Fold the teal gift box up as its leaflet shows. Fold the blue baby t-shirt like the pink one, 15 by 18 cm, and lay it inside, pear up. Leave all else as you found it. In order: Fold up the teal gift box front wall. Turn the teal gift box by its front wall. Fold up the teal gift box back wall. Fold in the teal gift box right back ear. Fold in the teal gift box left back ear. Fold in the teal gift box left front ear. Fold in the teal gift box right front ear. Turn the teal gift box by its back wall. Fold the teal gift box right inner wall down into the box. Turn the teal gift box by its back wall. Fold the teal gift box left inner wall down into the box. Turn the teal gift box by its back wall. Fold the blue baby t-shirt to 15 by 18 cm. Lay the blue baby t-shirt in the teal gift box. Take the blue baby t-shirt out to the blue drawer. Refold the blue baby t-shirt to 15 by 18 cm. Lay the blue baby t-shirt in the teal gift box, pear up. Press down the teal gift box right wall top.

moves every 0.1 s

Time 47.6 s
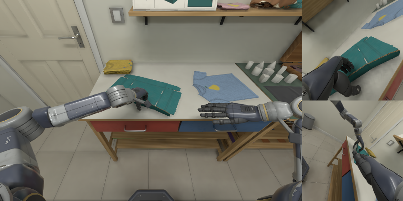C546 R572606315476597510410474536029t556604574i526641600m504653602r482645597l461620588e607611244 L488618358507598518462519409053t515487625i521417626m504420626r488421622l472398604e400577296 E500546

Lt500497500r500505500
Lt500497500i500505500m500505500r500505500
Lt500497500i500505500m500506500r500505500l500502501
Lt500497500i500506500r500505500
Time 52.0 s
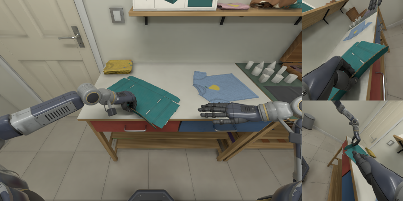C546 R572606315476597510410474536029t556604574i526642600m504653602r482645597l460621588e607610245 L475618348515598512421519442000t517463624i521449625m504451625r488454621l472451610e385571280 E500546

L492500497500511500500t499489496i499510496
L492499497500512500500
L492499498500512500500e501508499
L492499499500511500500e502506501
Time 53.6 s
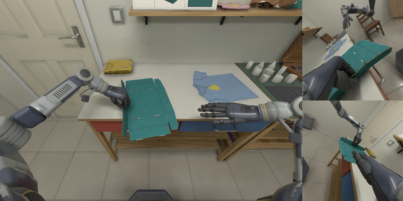C546 R572606315476597510410474536029t556604574i526642599m504653602r482645597l460621588e607610244 L464618351519598499402519503000t515464624i520449625m504451625r488454621l472451610e393578288 E500546

L497500505500510500500
L497499506500509500500
Rl500502497 L497499507500509500500
L498500507500509500500
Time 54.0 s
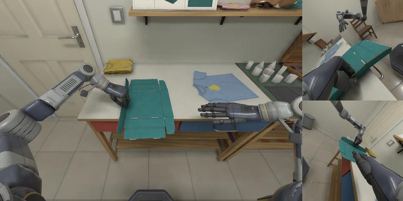C546 R572606315476597510410474536029t556604574i526642599m504653602r482645597l460621588e607610244 L463618354519598496403520517000t515464624i520449625m504451625r488454621l472451610e398577294 E500546

L498500506500508500500
L498499505501507500500
L499499503501505501500
hold
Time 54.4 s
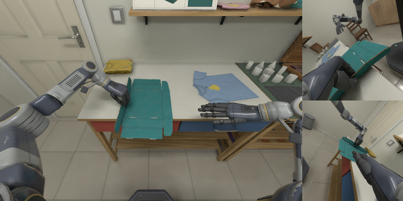C546 R572606315476597510410474536029t556604574i526642599m504653602r482645597l461620588e607610244 L463618357518598495405519526000t515464624i520449625m504451625r488454621l472451610e403576298 E500546

hold
L498500497500502500500
L498499496500504500500t499485495i500511495
L498499495500506500500t499484494i500512495r500501499
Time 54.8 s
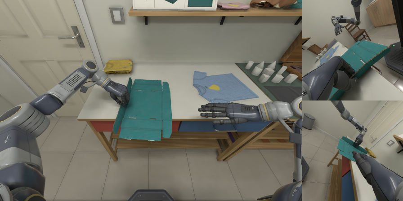C546 R572606315476597510410474536029t556604574i526642599m504653602r482645597l461620588e607610244 L462618356518598494406519529000t516464624i520449625m504451625r488454621l472451610e403576299 E500546

L498499494500506500500t499483494i500513495m501502499
L498500494500507500500e503496502
L498500494500507500500
L498499495500506500500t499482494i497509496m500503499
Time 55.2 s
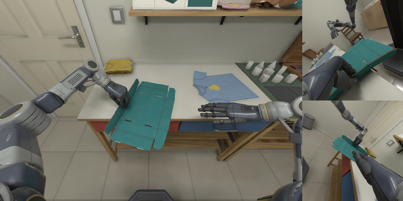C546 R572606315476597510410474536029t556604574i526642599m504653602r482645597l461620588e607610244 L461618354518598493410519538000t516464624i523451625m505451625r488454621l472451610e404574300 E500546

L498500495500505500500
hold
Li499512495
hold
hold
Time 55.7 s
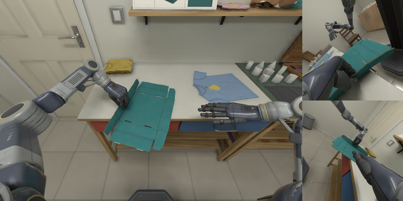C546 R572606315476597510410474536029t556604574i526642599m504653602r482645597l461621588e607610244 L461618353517598492411519541000t516464624i523450626m504451625r488454621l472451610e405574300 E500546

R497507497 Lt499491497i498506497m500501499
R494515496500499501500 Lt499500500i499500500m500499500r500500501
R493519495501499502500 Lt500501500i500498500m500498500r500498500l500498500
R494520495501499502500 L500499499i500499500m500499500r500499500l500499500
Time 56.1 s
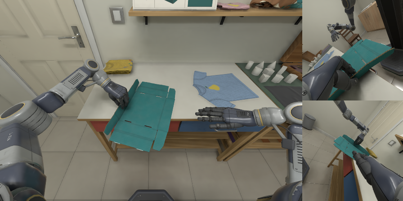C546 R570613314474596510411472535029t556604574i526642599m504653602r482645597l461621588e603615242 L461618353517598492411519541001t516465625i522448626m504450625r488453621l472451609e405574300 E500546

R493521495 L500494499501499501500t500501500i499498500m500498500r500498500l500497500
R493521495501498501500 L500487499501498503500t499500500i499500500m500499500r500499500l500499500
R493522494501498502500e485511490 L500484498502496504500t499509499i500488499m500487500r500490500l499484501
R493523494500499502500 L501483499502496504500t499503500i500494500m500492501r500489501l501493500
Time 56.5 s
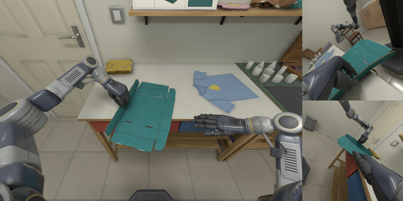C546 R567623312471595510411469533029t556604574i526642599m504653602r482645597l461621588e596621238 L461613353513599495409514538012t515470624i521442625m504443625r488447621l471442610e403572299 E500546

R491522495501499502500 L503484500502496504500t500510500i500487500m500486500r500487500l501488500
R490522497501498502500 L506486502502496505500t500504500i500495500m500495500r500490500l501494499
R488522499 L510490505502495504500t500511500i500488500m500488500r500487500l501490500e503488504
R486521500500498501500 L516493509501494504500t500503500i500497500m500497500r500494500l500494499
